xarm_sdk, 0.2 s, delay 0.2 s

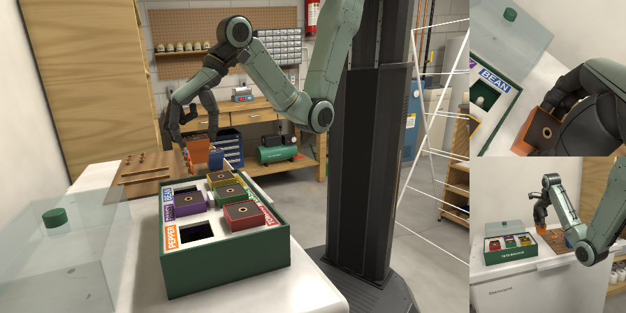R 569 -130 156, -1 0 -100, 89 -46 0, 51, tips 19 20 149, 31 90 150, 9 90 150, -14 50 70. Base. Camera 915 393 297, -63 -71 -30, -73 68 -8
arm.set_servo_cartesian([568.6, -130.3, 155.9, -179.7, 0.4, 62.6])
arm.set_gripper_position(378)
arm.move_thumb(19.5, 20.1, 148.5)
arm.move_index(30.7, 90.4, 150.0)
arm.move_middle(8.7, 90.4, 149.8)
arm.move_ring(-13.8, 50.4, 69.8)
base.move(0.0, 0.0, 0.0)

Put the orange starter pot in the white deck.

arm.set_servo_cartesian([630.2, -50.7, 162.7, -179.9, 0.0, 62.7])
arm.set_gripper_position(269)
arm.move_thumb(19.8, 25.8, 147.9)
arm.move_index(30.4, 86.9, 149.1)
arm.move_middle(8.5, 86.8, 149.0)
arm.move_ring(-13.8, 50.4, 69.7)
